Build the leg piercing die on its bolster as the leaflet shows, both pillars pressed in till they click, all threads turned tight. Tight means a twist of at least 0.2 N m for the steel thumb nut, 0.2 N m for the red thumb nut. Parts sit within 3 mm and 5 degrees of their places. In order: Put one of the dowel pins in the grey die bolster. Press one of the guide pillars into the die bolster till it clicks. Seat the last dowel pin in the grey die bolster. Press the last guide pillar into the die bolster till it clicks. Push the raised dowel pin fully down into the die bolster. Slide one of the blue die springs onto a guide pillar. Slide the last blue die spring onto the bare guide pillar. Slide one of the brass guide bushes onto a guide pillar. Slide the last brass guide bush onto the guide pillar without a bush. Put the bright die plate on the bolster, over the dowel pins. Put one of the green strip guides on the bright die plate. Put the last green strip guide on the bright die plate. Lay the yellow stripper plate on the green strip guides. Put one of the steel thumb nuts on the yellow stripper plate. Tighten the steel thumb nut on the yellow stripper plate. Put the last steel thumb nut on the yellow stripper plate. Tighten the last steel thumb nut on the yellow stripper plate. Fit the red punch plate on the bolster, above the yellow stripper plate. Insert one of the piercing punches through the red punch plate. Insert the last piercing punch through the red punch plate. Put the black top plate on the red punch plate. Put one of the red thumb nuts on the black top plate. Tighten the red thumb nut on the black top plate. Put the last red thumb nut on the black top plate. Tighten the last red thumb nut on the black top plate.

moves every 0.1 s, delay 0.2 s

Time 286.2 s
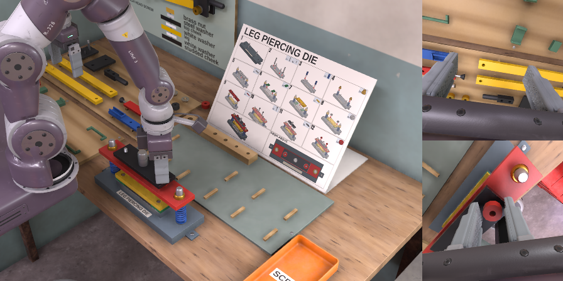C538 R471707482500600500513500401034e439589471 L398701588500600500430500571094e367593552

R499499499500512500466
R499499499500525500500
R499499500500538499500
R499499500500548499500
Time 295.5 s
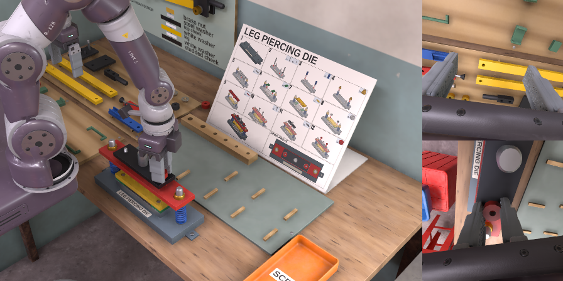C538 R471707482500600500549500587024e440589471 L398701588500600500430500571094e367593552

R499500500500553500500
R499500500500553500500
R499500500500552500500
R499500500500553500500
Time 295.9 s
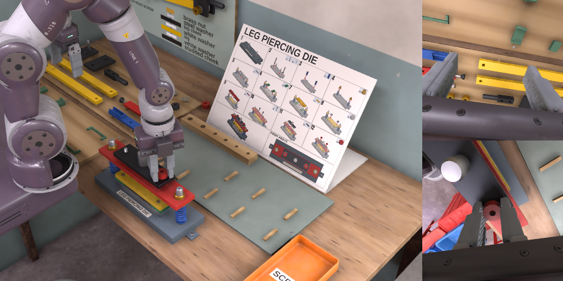C538 R471707482500600500597500525024e440589471 L398701588500600500430500571094e367593552

R499500500500553500500
R499500500500553500500
R499500500500549500500
R499500500500530500500
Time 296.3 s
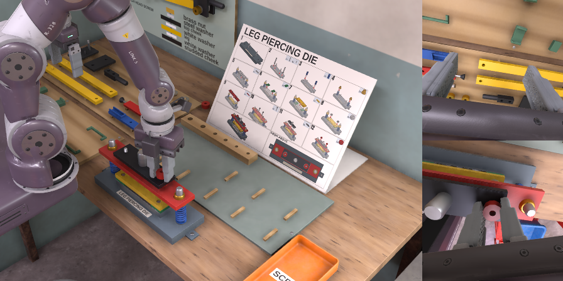C538 R471707482500600500585500448024e440589471 L398701588500600500430500571094e367593552

hold
hold
R500500500500500500500
hold
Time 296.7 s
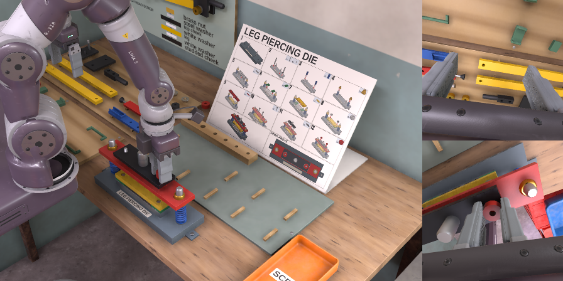C538 R471707482500600500552500415024e440589471 L398701588500600500430500571094e367593552

R499500500500498500510
R499500500500488500500
R500499500500476500500
R500499499500463500500
R499499499500453500500
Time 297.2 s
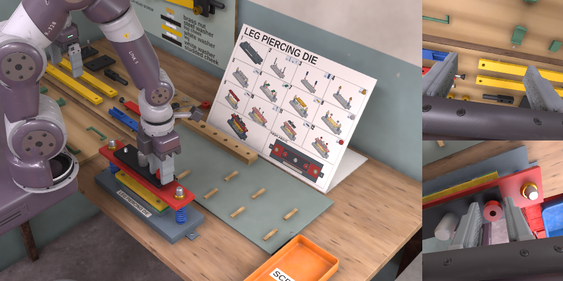C538 R471707482500600500563500422034e440589471 L398701588500600500430500571094e367593552

R499499500500448500500
R500499500500447500500
R500500499500448500500
R499500499501448500500
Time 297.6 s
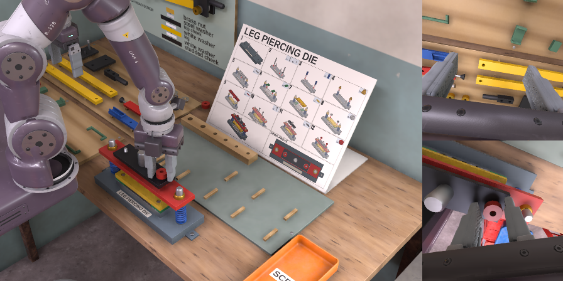C538 R471707482500600500599500483034e440589471 L398701588500600500430500571094e367593552

R499499500500447501500
R499499500500447500500
R499500499500448500500
R499499499500448500500
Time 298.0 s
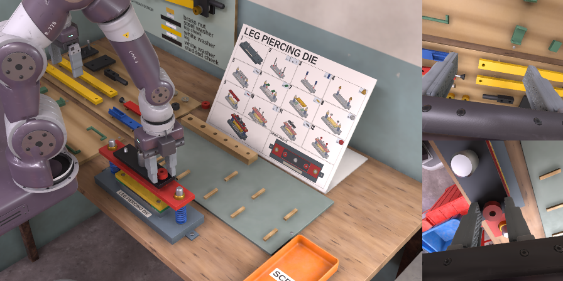C538 R471707482500600500581500559034e440589471 L398701588500600500430500571094e367593552

R500499500500447501500
R500499500500448501500
R500500499500448500500
R499500499501447500500
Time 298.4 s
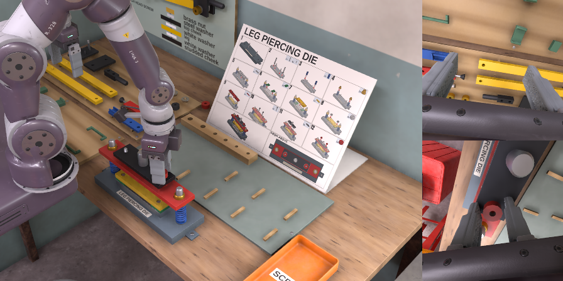C538 R471707482500600500513500599034e440589471 L398701588500600500430500571094e367593552

R499499500500447500500
R499499500500448500500
R499499500500448500500
R499499499500448500500
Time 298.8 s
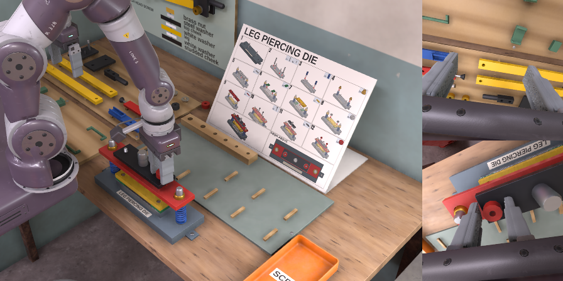C538 R471707482500600500437500578034e440589471 L398701588500600500430500571094e367593552

R500499499500447500500
R500500499500447500500
R499500500500448500500
R499499500500448500500
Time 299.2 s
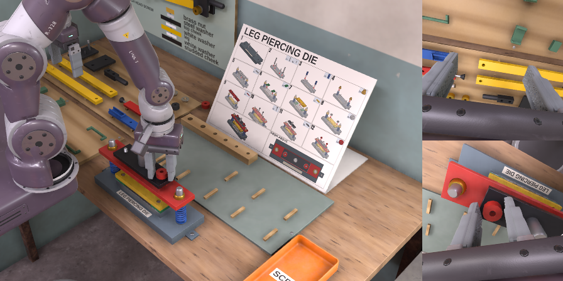C538 R471707482500600500400500509034e440589471 L398701588500600500430500571094e367593552

R500499500500447500500
R500499499500447500500
R499499499500448500500
R499499500501448500500
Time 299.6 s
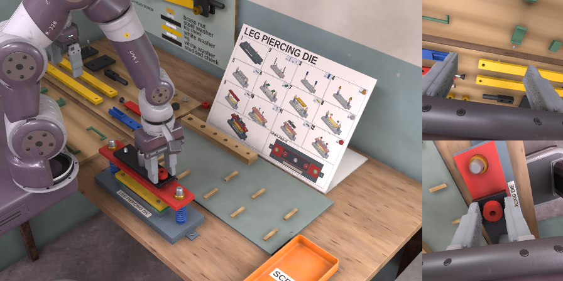C538 R471707482500600500425500434034e440589471 L398701588500600500430500571094e367593552

R500499500501448500500
R500500499500451500500
R499500499500470500500
R499499500500490500500
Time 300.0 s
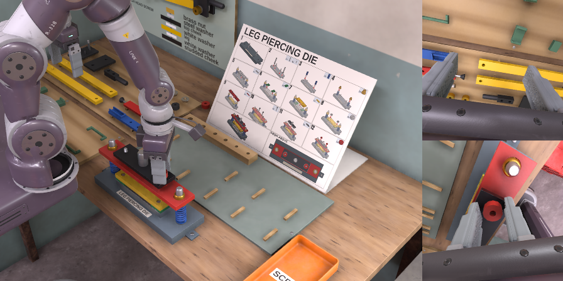C538 R471707482500600500494500400034e440589471 L398701588500600500430500571094e367593552

hold
hold
R499500499500512500466
R499500499500525500500
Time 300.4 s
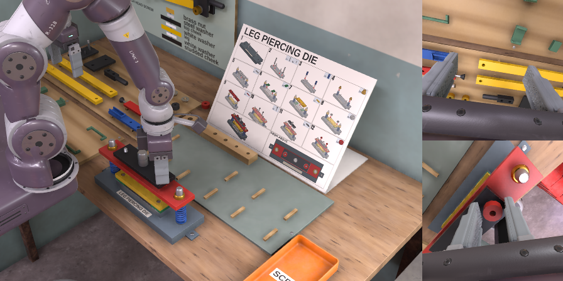C538 R471707482500600500512500401034e440589471 L398701588500600500430500571094e367593552

R499499500500538500500
R500499500500548500500
R500499500500551500500
R499499500500552500500
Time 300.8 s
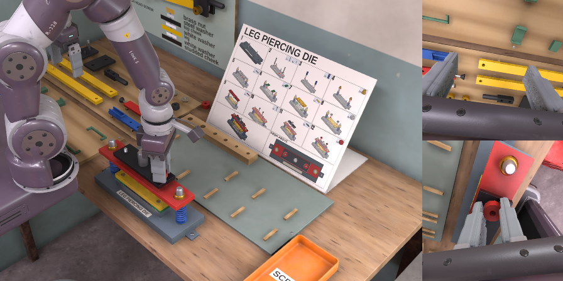C538 R471707482500600500468500405023e440589471 L398701588500600500430500571094e367593552

R499499499500553499500
R499499499500553500500
R499499500499552500500
R499499500499552500500
